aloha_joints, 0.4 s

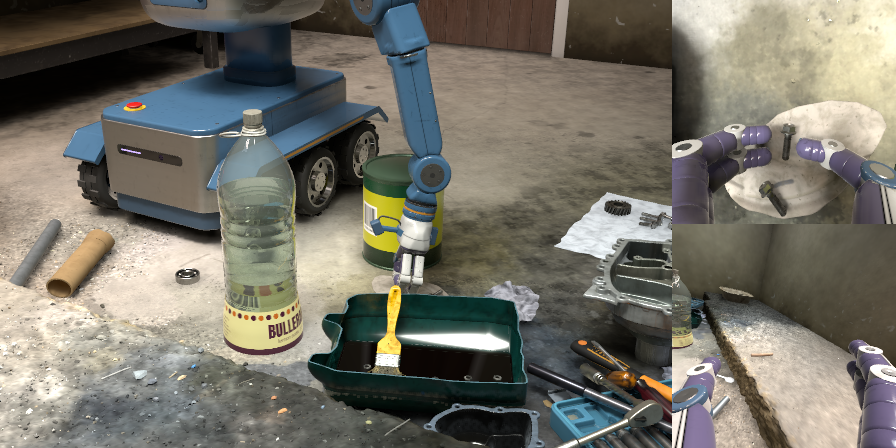R joints 130 59 97 64 -58 -82, 577 -319 405, 64 76 -10, 74 -59 32, 126, tips 0 -75 146, 12 74 147, -12 74 147. L joints 83 65 75 62 -24 -87, 272 588 19, 22 -12 -97, -79 -60 -10, 21, tips 0 20 129, 12 -19 130, -12 -18 131. Torso joints 137. Camera 1499 1211 748, -78 -48 -40, -52 85 -1
[1.453, 1.126, 1.313, 1.077, -0.427, -1.524, 0.17, 0.000, 0.020, 0.129, 0.012, -0.019, 0.130, -0.012, -0.018, 0.131, 2.271, 1.036, 1.685, 1.116, -1.015, -1.438, 1.00, 0.000, -0.075, 0.146, 0.012, 0.074, 0.147, -0.012, 0.074, 0.147, 0.137]

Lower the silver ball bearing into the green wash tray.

[1.710, 1.325, 1.405, 0.458, -0.294, -1.124, 0.17, 0.000, 0.020, 0.129, 0.012, -0.019, 0.130, -0.012, -0.019, 0.130, 2.271, 1.035, 1.684, 1.117, -1.015, -1.438, 1.00, 0.000, -0.075, 0.146, 0.012, 0.074, 0.147, -0.012, 0.074, 0.147, 0.137]
